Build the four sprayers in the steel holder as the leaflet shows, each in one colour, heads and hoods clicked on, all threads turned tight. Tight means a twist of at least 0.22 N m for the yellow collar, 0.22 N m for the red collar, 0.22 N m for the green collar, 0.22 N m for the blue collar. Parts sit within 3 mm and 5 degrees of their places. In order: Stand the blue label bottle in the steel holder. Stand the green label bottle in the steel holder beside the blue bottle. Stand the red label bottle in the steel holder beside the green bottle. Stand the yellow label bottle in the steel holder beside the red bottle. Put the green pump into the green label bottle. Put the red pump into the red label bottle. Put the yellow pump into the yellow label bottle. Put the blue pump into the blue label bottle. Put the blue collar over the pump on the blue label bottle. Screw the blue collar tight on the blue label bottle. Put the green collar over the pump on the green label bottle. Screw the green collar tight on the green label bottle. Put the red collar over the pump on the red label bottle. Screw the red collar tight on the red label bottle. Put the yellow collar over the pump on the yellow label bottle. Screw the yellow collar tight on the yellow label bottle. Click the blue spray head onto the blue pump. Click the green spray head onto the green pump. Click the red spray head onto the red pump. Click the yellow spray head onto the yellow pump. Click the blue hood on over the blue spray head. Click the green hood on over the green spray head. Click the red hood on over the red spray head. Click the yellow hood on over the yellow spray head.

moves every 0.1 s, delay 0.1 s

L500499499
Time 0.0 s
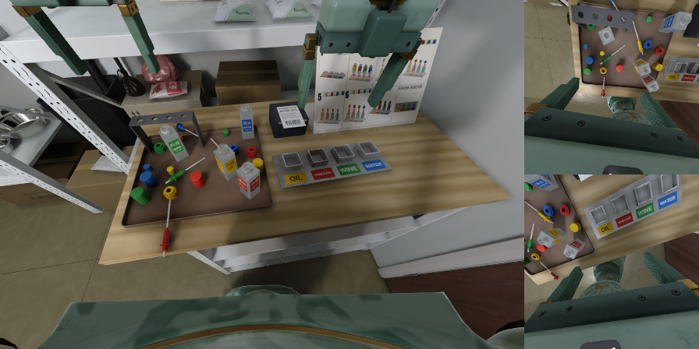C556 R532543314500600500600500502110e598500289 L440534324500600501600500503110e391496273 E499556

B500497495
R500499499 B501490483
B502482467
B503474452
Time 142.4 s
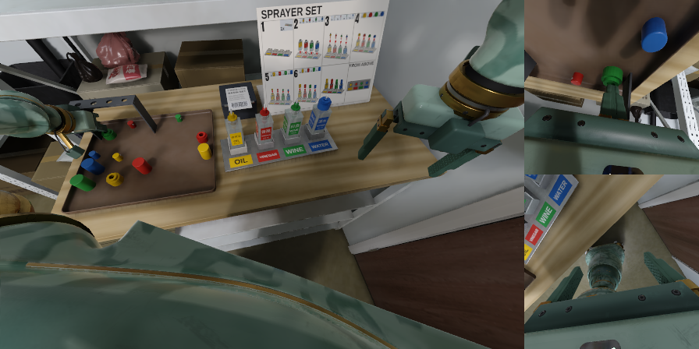C560 R561565293500600500595500469110e620512252 L367604353489578561401500483000e365523259 E518560

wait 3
L500503500
L503503497
L506503493
L509503490
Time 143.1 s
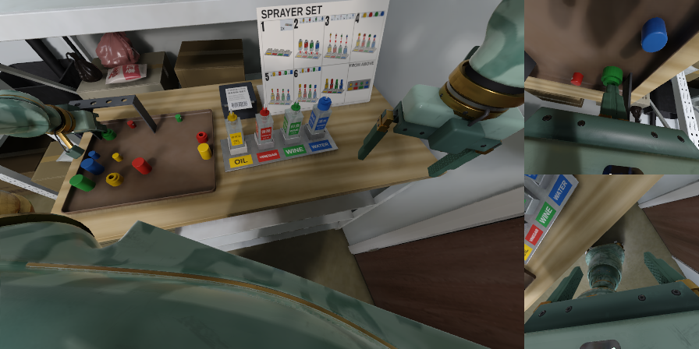C560 R561565293500600500595500469110e620512252 L368604352489578561401499483000e365523258 E518560

L510503489
L510503489
L510503488
L510503488
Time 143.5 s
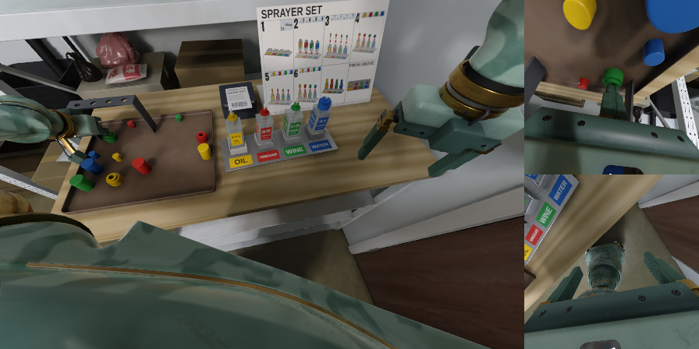C560 R561565293500600500595500469110e620512252 L371604348489578561401499483000e365522256 E518560

L510503488
L510503488e499502492
L510503489
L510503489
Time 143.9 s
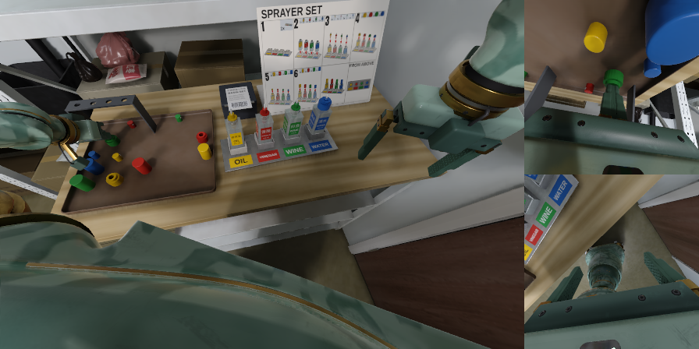C560 R561565293500600500595500469110e620512252 L375604344489578562401499483000e365521252 E518560

L509503490
L506503492
L504502495
L503501497
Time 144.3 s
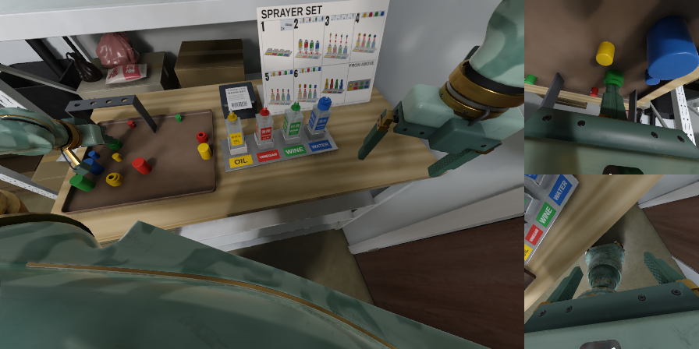C560 R561565293500600500595500469110e620512252 L379604340489578561401499483000e365521250 E518560

L502499498
L501496498
L500493497
L500494497
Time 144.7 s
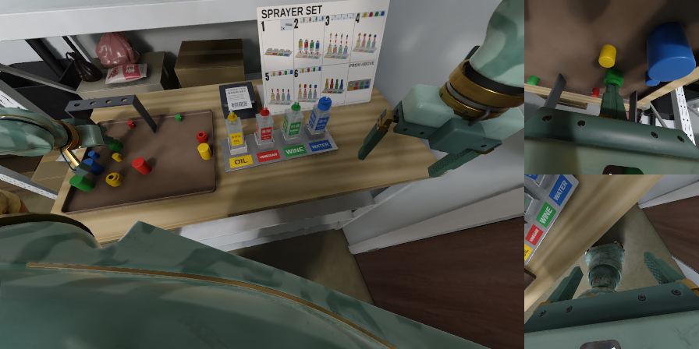C560 R561565293500600500595500469110e621512251 L380604339489579561401500483000e365520249 E518560

hold
hold
hold
hold
L500499500498498500500
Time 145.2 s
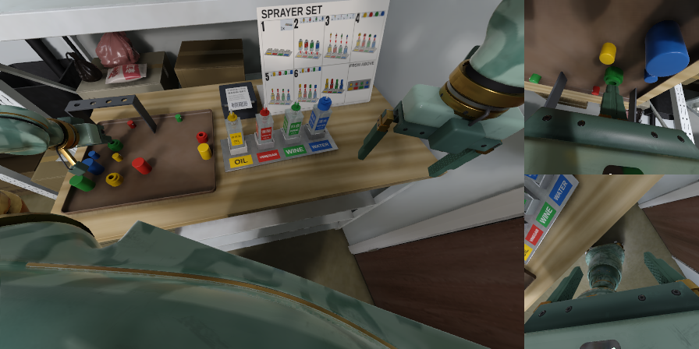C560 R561565293500600500595500469110e621512251 L380602338489579561401500483000e365519248 E518560

L500498500495496499500
L499497499492492498500
L499496498488488497500
L500495498485485495500
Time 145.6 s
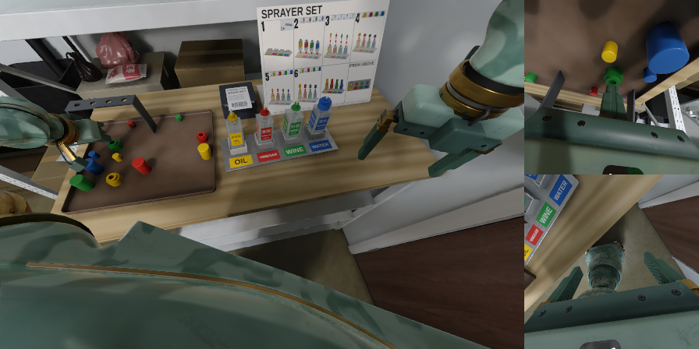C560 R561565293500600500595500469110e621512251 L379602338487583554403500476000e365518251 E518560

L501494498483483494540
L502494498483483493540
L502495499485484492540
L502496499488488493522
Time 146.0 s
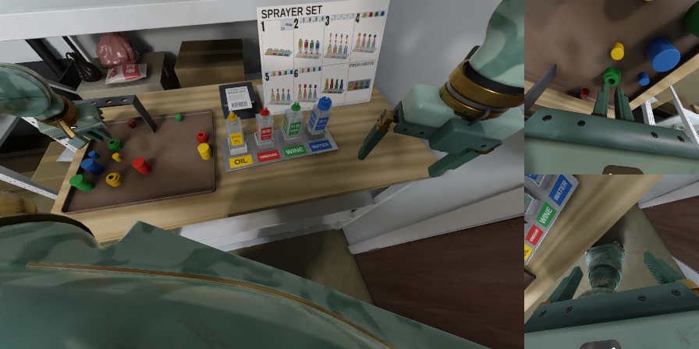C560 R561565293500600500595500469110e620512251 L380599338485594529412500453028e366519259 E518560

L502498500492492495500
L501499500496495498500
L500500500498497499500
hold
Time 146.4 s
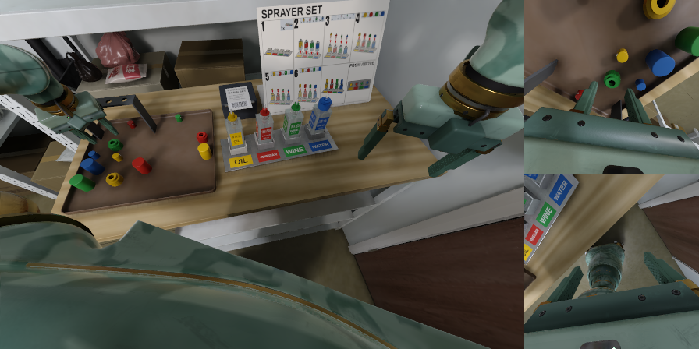C560 R561565293500600500595500469110e621512251 L381598337489598515419500441050e366522264 E518560

hold
hold
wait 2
L499505499
L498511499
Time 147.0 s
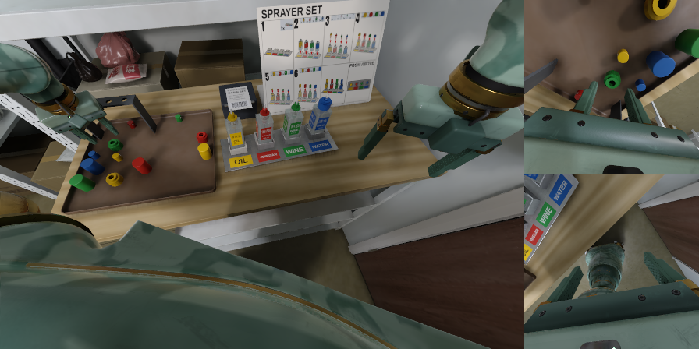C560 R561565293500600500595500469110e621512252 L381599338490598514420500440050e366522264 E518560

L497518500
L497523502
L498519503
L499513501
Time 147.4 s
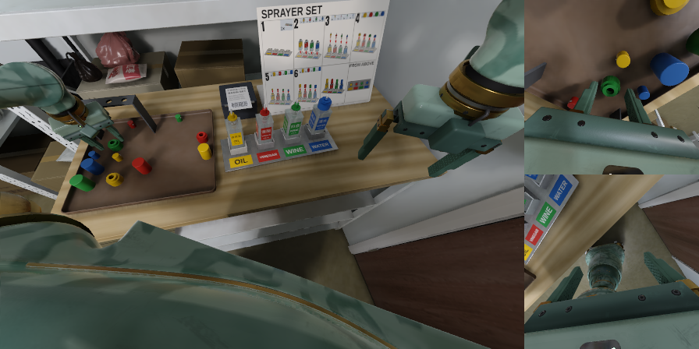C560 R561565293500600500595500469110e621512252 L380607338490599514420500440050e367525266 E518560

L500507500
L500504500
hold
L500501500
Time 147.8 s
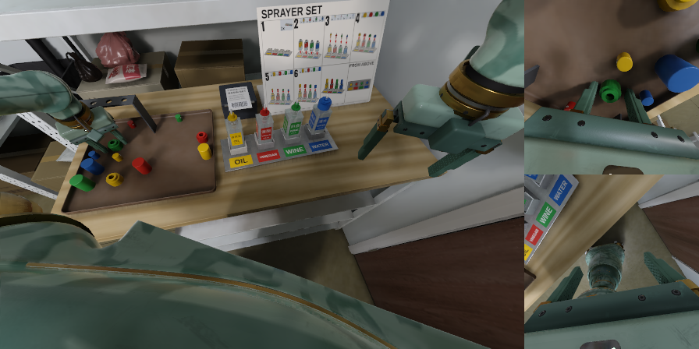C560 R561565293500600500595500469110e621512252 L379610339490598514420500440050e367526268 E518560

L500500500500500500460
L500499500500500500460
L500499500500500500465
hold
hold
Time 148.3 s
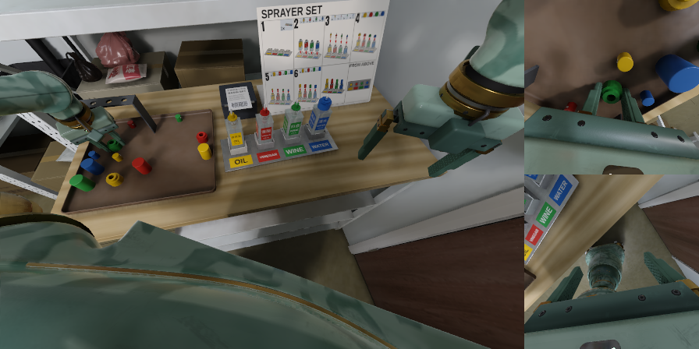C560 R561565293500600500595500469110e621512252 L379611339490599514420500440035e367526268 E518560

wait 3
L500494499
L502488497
L509482487e498492488
L518477477500499500500
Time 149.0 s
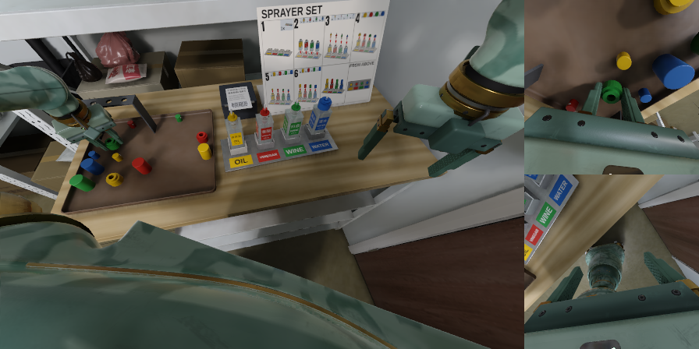C560 R561565293500600500595500469110e621512251 L380607337490598514420500440035e367525267 E518560

L529470476499490500500
L539464481499478500500
L547465489498469500500
L552470496498465500500
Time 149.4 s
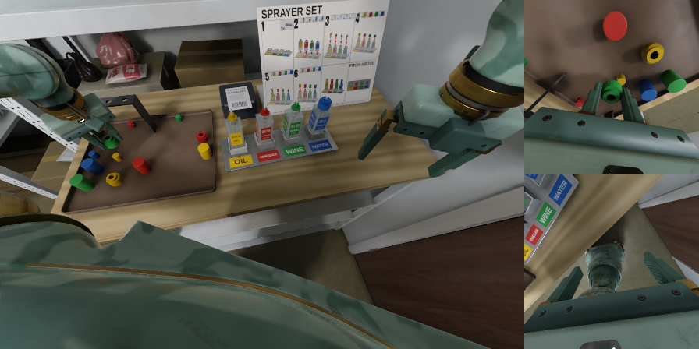C560 R561565293500600500595500469110e620512252 L394593329486598512436501424035e366520262 E518560

L551476501498466500500
L548480503499468500500
L547482504499468500500e523546551
L548482506499468501500e532530554
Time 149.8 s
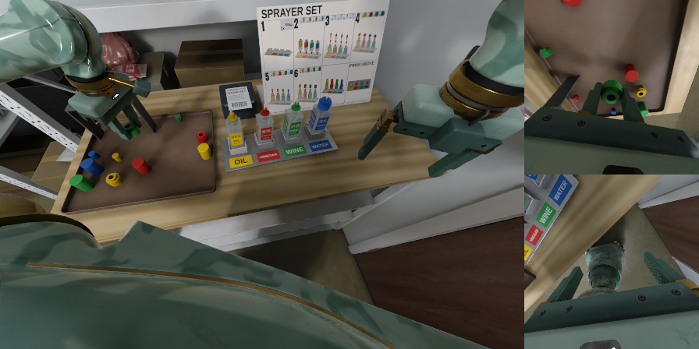C560 R561565293500600500595500469110e621512251 L417583329484599503482500402035e370533278 E518560

L552481508499468501500e536510553
L557481508500466501500e538490549
L560480508500463501500e543474546
L562480508500461500500e544469539
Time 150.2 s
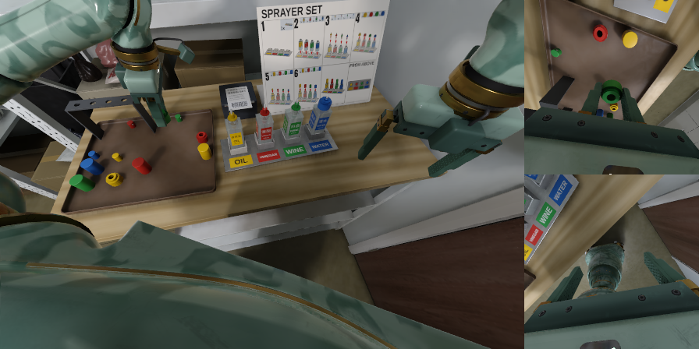C560 R561565293500600500595500469110e620512251 L440575333483598494533500405035e385539301 E518560

L563482509500461500500e546473533
L564484510500461500500e548479528
L564486511501462499500
L565487511501462499500
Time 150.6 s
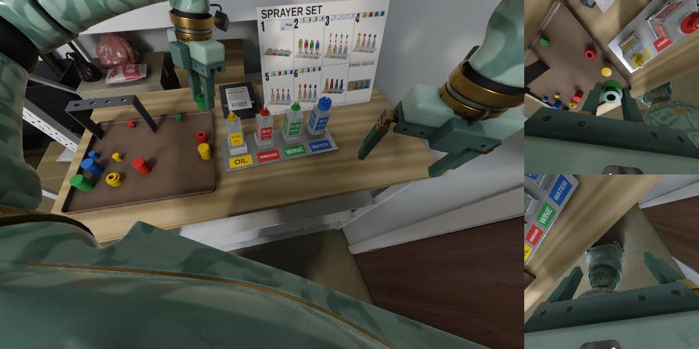C560 R561565293500600500595500469110e620512252 L468567338488598485580501440035e406526316 E518560

L565489511500461499500
L566492512500461499500
L566494513501461499500e554493507
L565499513501462499500
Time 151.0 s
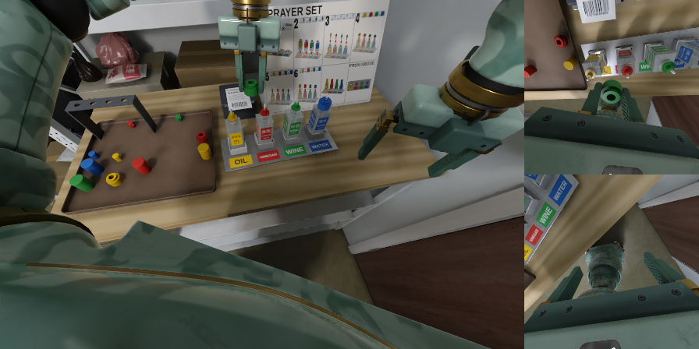C560 R561565293500600500595500469110e620512252 L496563344498598481600502496035e430518323 E518560

L561505512501464499500
L546511510501472499500
L530516506501481498500
L515514503501489498500
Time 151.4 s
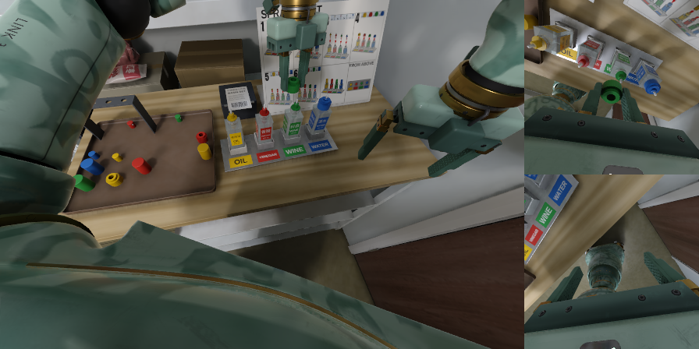C560 R561565293500600500595500469110e620512252 L519566349506598483591502542035e451517323 E518560

L505510501501495499500
L501506500
L501502500500500499500
hold
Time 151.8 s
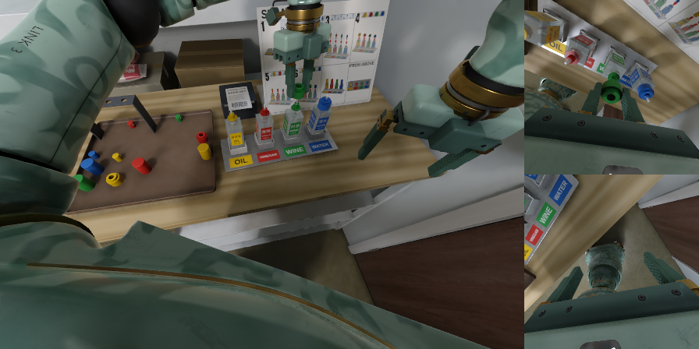C560 R561565293500600500595500469110e620512251 L522569349508599485587500548035e454519323 E518560

hold
hold
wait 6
L500504499
L501508499
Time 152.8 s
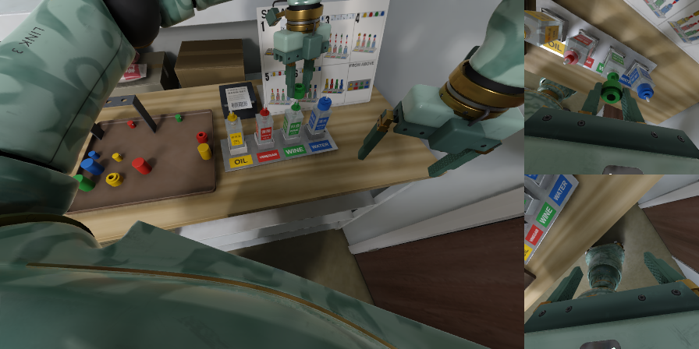C560 R561565293500600500595500469110e620512251 L522570350509598485588500548035e454520323 E518560

L501512500
L500515499
L500517499
L500517500
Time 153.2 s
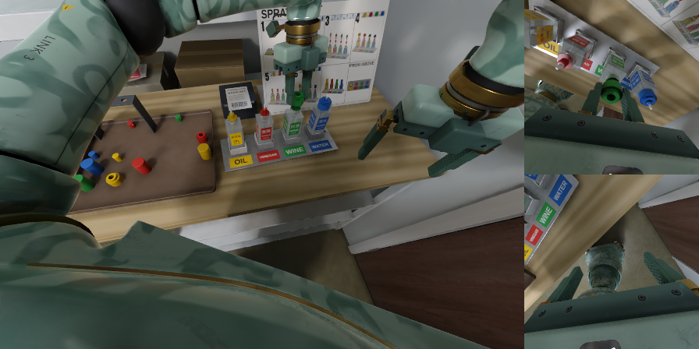C560 R561565293500600500595500469110e620512251 L522576349508598485588500548035e454523324 E518560

L500512499
L500506499
hold
L500500499
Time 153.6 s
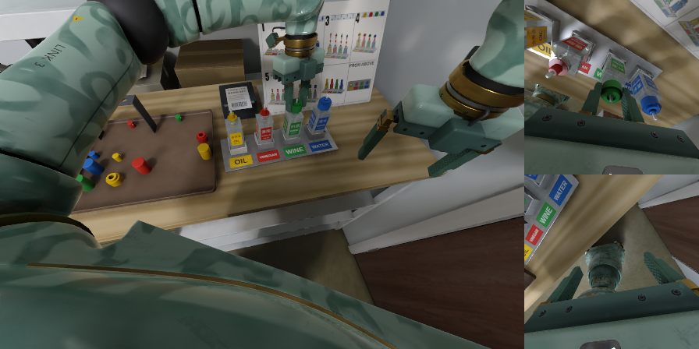C560 R561565293500600500595500469110e620512251 L522580349508598485588500548035e454526324 E518560

hold
hold
L500500500500500500511
hold
hold
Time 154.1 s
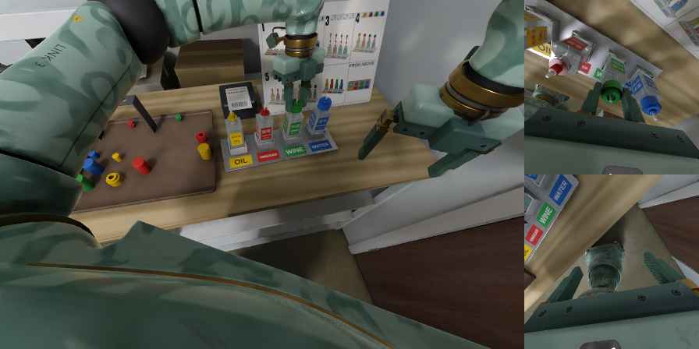C560 R561565293500600500595500469110e620512252 L522580350508599485588500548046e454526324 E518560

hold
L500500499500502500500
L500500499501507500500
L500499500502516500500
L499499500504526501500
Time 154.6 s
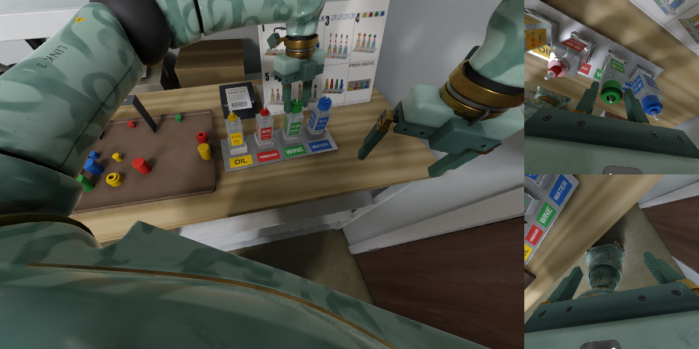C560 R561565293500600500595500469110e620512251 L522581349507599485590500544046e454526324 E518560

L499499499505535500500
L500499499506541500500
L500499500507542499500
L500499500507541498500
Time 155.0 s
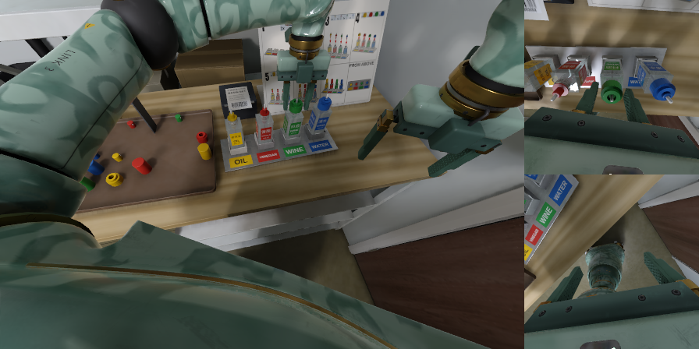C560 R561565293500600500595500469110e620512251 L522580350500600490600500494046e457528324 E518560

L499499500505536498500
L499499500504528498500
L500499500503518498500
L500499499501510499500
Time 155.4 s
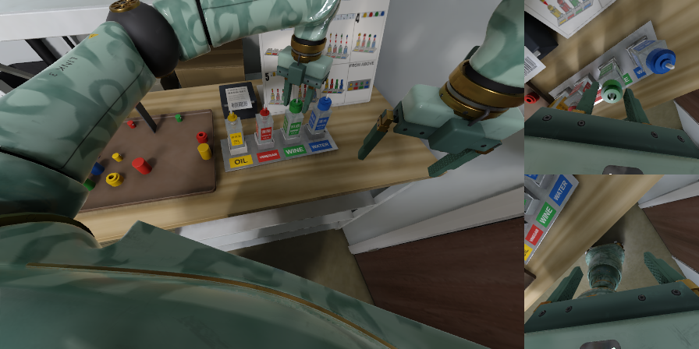C560 R561565293500600500595500469110e620512251 L522580350499600499582500443046e455532324 E518560

L500499499500516500481
L500500500500533500500
L500500500501545499500
L500500499501549499500
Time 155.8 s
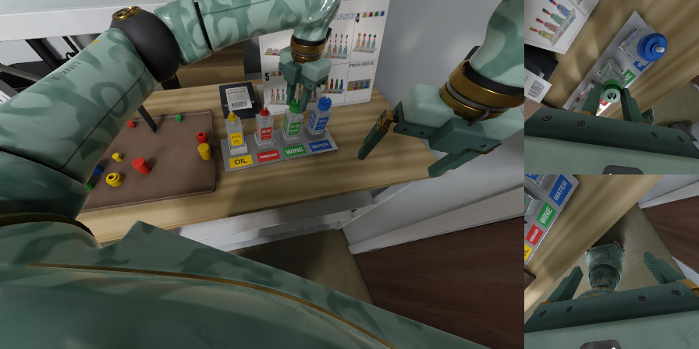C560 R561565293500600500595500469110e620512252 L522580350500600500559500419035e455534324 E518560

L500500499500550499500
L500500500500550499500e504516498
L500500500501550499500
L500500499501550499500
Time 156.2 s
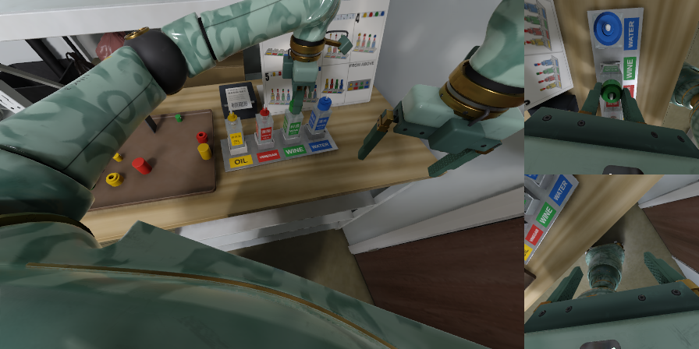C560 R561565293500600500595500469110e620512251 L522580350500600499487499401035e456540324 E518560

L500500500501550499500
L500500500501550499500
L500500500501549499500
L501500500501549499500
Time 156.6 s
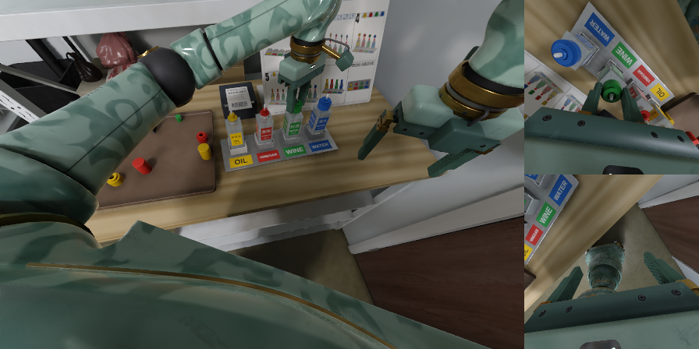C560 R561566293500600500595500469110e620512252 L522580350500600499421499439035e458545323 E518560

L501500500501550499500e501504499
L501500499501550498500e498501501
L500500499500550498500e498502500
L500500500500550498500e499502500
